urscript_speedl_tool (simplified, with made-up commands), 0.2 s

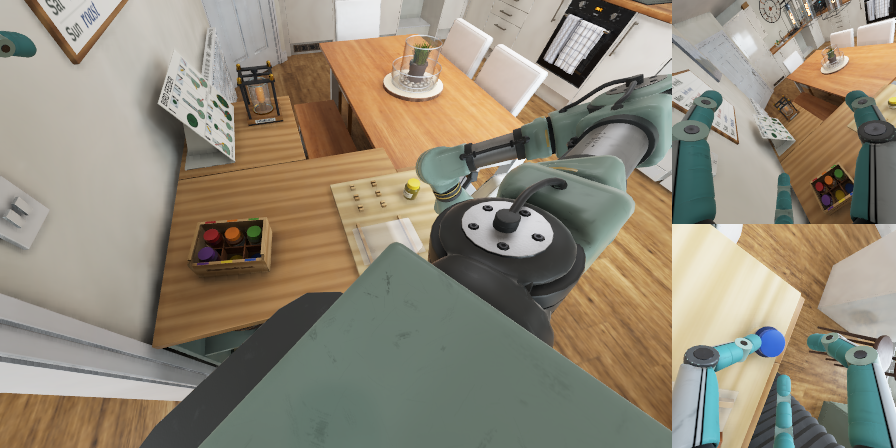R 348 566 391, 55 82 -13, 16 -26 -95, 60, tips 0 -38 146, 33 19 147, -33 19 147. L -234 23 271, 10 25 96, 99 7 -12, 142, tips 0 82 147, 71 -41 147, -71 -41 147. Base. Head -47 54. Camera 682, 0 81 59, 100 0 0

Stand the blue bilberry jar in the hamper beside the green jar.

right: speedl(in_tool([0.051, 0.011, 0.036, 0.09, 0.08, -0.15]), a=5)
right: rq_move(147)
right: set_thumb([0.000, 0.000, 0.000])
right: set_index([0.000, 0.000, 0.000])
right: set_middle([0.000, 0.000, 0.000])
left: speedl(in_tool([0.000, 0.000, 0.000, 0.00, 0.00, 0.00]), a=5)
left: rq_move(0)
left: set_thumb([0.000, 0.000, 0.000])
left: set_index([0.000, 0.000, 0.000])
left: set_middle([0.000, 0.000, 0.000])
set_base([0.000, 0.000, 0.00])
set_head([0.00, 0.00])
